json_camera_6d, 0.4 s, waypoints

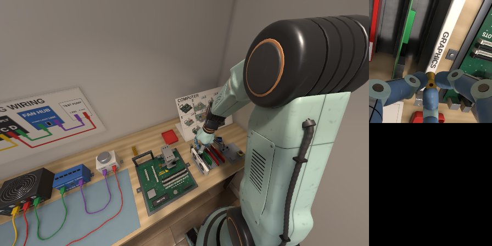R 85 141 673, -18 74 65, -94 7 -34, 8, tips 0 -12 146, 11 7 146, -9 5 146. Base. Camera 697, 0 -71 -70
{"arm": {"position": [0.085, 0.141, 0.673], "rotation": [0.299, 0.670, -0.679, -0.937, 0.071, -0.343], "gripper": 0.008, "thumb": [0.000, -0.012, 0.146], "index": [0.011, 0.007, 0.146], "middle": [-0.009, 0.005, 0.146]}, "base": [0.000, 0.000, 0.000]}

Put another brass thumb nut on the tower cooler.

{"arm": {"position": [-0.001, 0.167, 0.694], "rotation": [0.498, 0.612, -0.614, -0.850, 0.203, -0.486], "gripper": 0.000, "thumb": [0.000, 0.001, 0.139], "index": [-0.001, 0.000, 0.139], "middle": [0.005, -0.006, 0.136]}, "base": [0.000, 0.000, 0.000]}
